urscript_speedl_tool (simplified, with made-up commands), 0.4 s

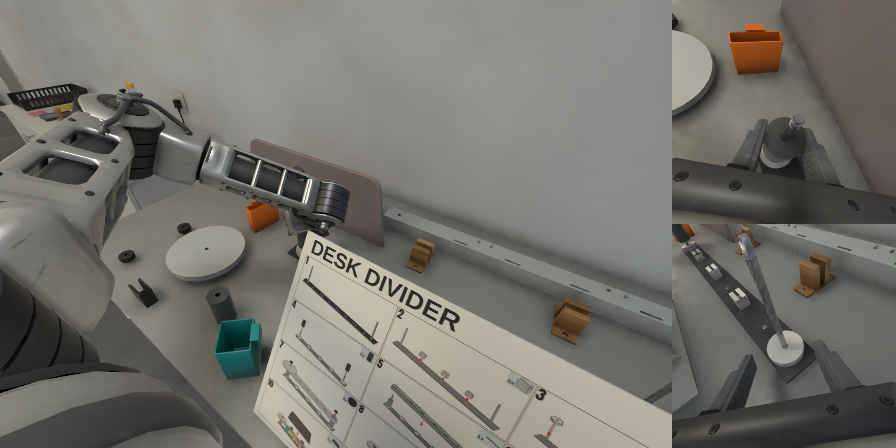R 449 449 127, -33 58 75, 91 0 41, 68. L -73 413 526, -30 71 64, 91 1 42, 39. Base. Head 36 38. Camera 1253, 0 62 79, 100 0 0

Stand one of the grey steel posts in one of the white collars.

right: speedl(in_tool([0.000, 0.000, 0.000, 0.00, 0.00, 0.00]), a=5)
right: rq_move(98)
left: speedl(in_tool([-0.024, 0.000, 0.025, 0.00, 0.00, 0.00]), a=5)
left: rq_move(180)
set_base([0.000, 0.000, 0.000])
set_head([0.00, 0.00])
